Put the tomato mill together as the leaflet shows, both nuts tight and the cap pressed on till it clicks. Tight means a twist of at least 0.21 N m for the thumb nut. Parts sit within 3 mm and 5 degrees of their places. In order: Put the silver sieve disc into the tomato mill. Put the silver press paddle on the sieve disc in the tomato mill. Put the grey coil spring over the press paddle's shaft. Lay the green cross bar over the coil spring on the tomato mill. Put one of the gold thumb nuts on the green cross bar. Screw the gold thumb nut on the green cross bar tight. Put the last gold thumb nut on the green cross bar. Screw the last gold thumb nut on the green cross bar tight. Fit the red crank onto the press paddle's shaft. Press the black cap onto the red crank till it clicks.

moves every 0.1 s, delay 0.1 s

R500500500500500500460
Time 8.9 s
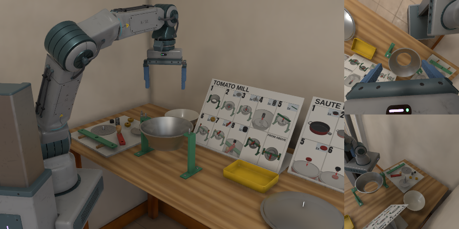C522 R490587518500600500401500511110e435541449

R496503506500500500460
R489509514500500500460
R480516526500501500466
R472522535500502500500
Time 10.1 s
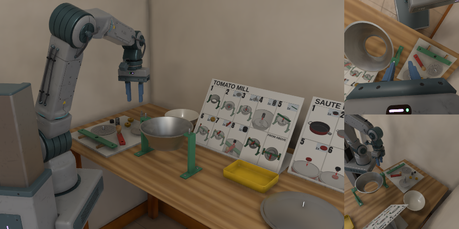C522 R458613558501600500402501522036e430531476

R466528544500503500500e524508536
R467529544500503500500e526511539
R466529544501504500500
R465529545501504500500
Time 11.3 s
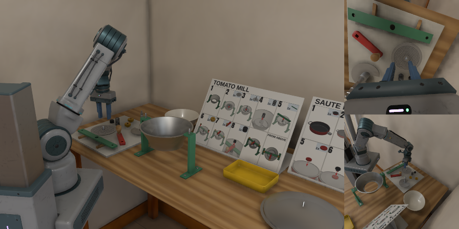C522 R415652610500600500407500538036e444552536

R495513508e503512512
R498505503
R500502501500501500500
R501500500
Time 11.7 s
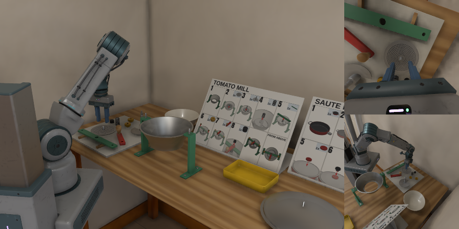C522 R413657614500600500407500538036e445558542

hold
R500502499
R500509498e508508502
R500515498501500500500e512513504
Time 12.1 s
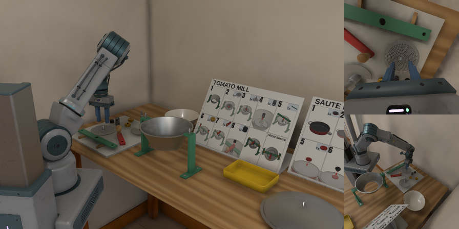C522 R413658613500600500408500539036e445558542

R500519499
R499518499
R499514500
R500508500
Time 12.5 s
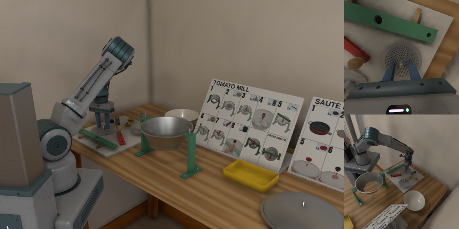C522 R413665613500600501408500539036e448563544

hold
hold
hold
R500500500500499500464
hold
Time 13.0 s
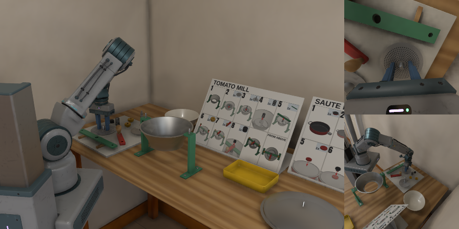C522 R413666613500600501408500539036e449564545

R500500500500500500500
hold
R501494500
R501481500
R504465497
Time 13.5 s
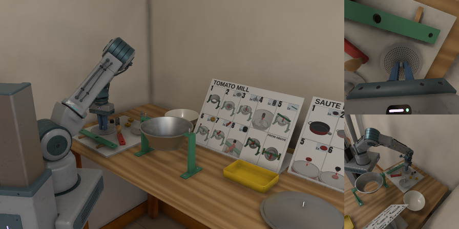C522 R413666613500600501408500538013e449564545

R510451490500501500500
R518445483500503500500
R526446475500504500500
R533451469499505500500
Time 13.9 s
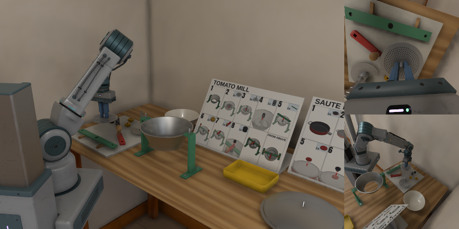C522 R418647609500600501408500540013e449554534

R538457464499505500500
R541463461500505500500
R543467459500506500500
R545471457499506500500
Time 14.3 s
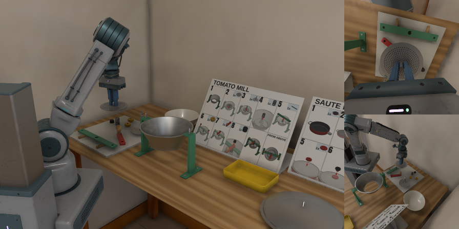C522 R433629595500600501411500546013e448543512

R546476457499505500500
R547480455499505500500
R548484454500505500500
R548487454500506500500
